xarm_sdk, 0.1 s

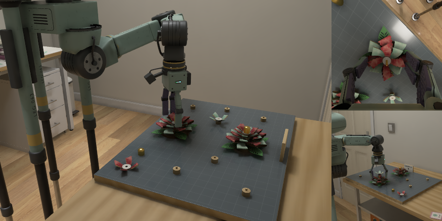R 542 0 73, 0 0 -100, -64 77 0, 83. Base. Camera 874 -784 449, -38 84 -39, 91 41 0
arm.set_servo_cartesian([542.4, 0.2, 72.8, -179.8, -0.2, -140.3])
arm.set_gripper_position(587)
base.move(0.0, 0.0, 0.0)

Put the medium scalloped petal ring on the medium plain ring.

arm.set_servo_cartesian([542.4, 0.1, 73.1, -179.8, -0.2, -140.3])
arm.set_gripper_position(708)
base.move(-0.1, 0.0, 0.0)
